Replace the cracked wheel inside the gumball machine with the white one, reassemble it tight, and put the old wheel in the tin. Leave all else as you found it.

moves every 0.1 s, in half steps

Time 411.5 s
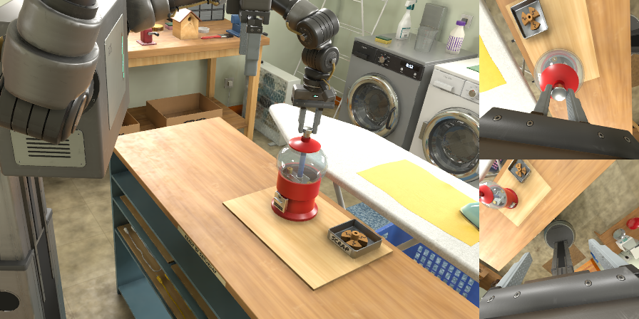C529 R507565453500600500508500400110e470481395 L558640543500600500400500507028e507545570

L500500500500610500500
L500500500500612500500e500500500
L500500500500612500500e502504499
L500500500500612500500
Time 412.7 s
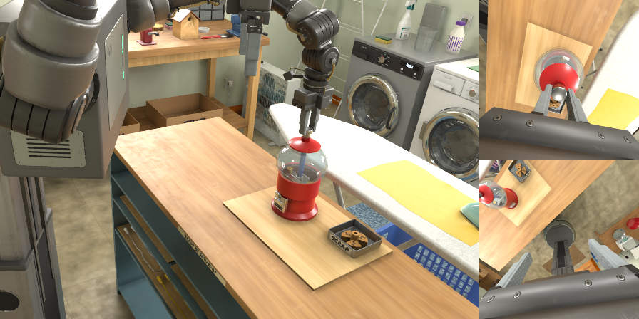C529 R507565453500600500508500400110e470481395 L557640544500600500584500555028e507546570

L502500499500614500500
L500500500500612500500e500502503
L500500500500612500500
L500500500500604500500
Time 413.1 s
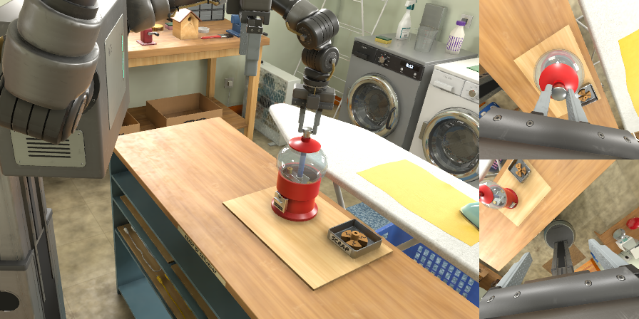C529 R507565453500600500508500400110e470481395 L558640544500600500597500476028e507545570

L499500498500566500500
L499500498500524500500
hold
hold
L499500498500500500510
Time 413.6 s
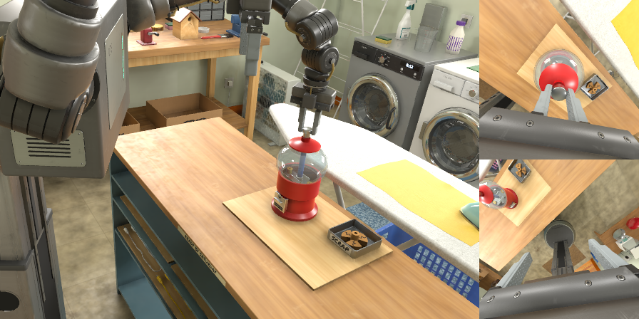C529 R507565453500600500508500400110e470481395 L558640544500600500590500457028e507544569

L499500498500500500507
hold
hold
L500500500500492500500
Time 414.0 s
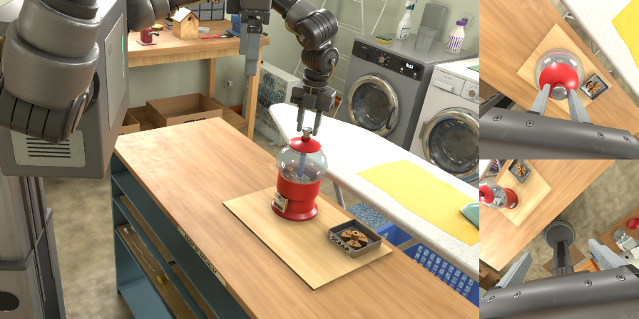C529 R507565453500600500508500400110e470481395 L557640543500600500590500457035e507544569

L501500502500454500500
L501500502500412500500
L500500500500392500500
L500500500500390500500
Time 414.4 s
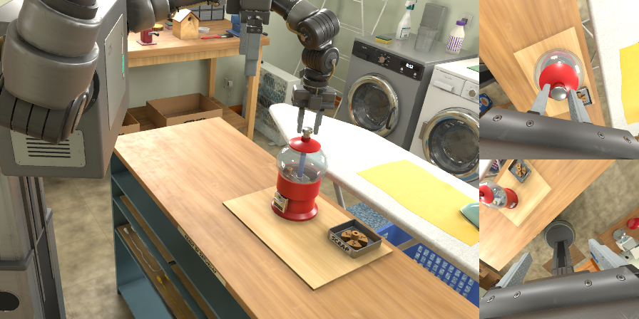C529 R507565453500600500508500400110e470481395 L558640543500600501599500510035e507547570

L500500500500390500500
L500500500500390500500
L499500498500388500500e498504504
L500498500500388500500
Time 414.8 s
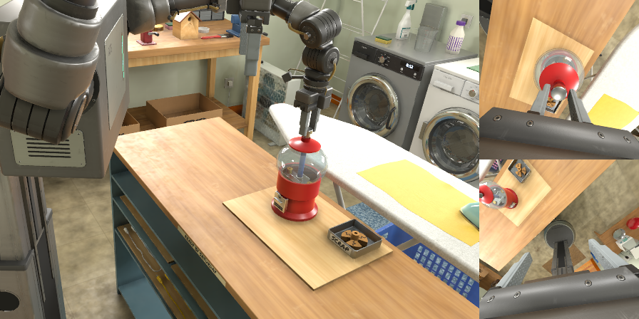C529 R507565453500600500508500400110e470481395 L558640543500600500560500580035e507551572

L500498500500388500500e498498501
L500500500500388500500
L499500498500388500500e500498500
L500500500500390500500
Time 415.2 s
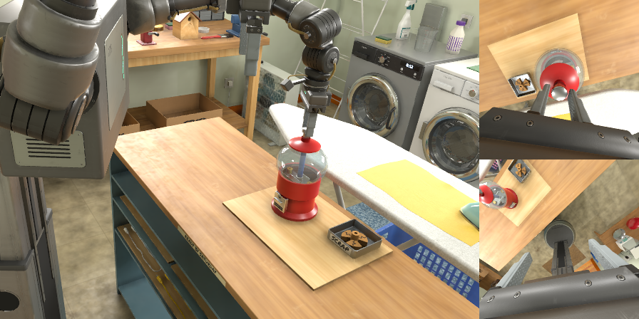C529 R507565453500600500508500400110e470481395 L558640543500600500482500598035e507551572

L500498500500388500500e498496501
L498500501500388500500e500494497
L499500498501388502500e499494498
L499500498500386500500e502502499
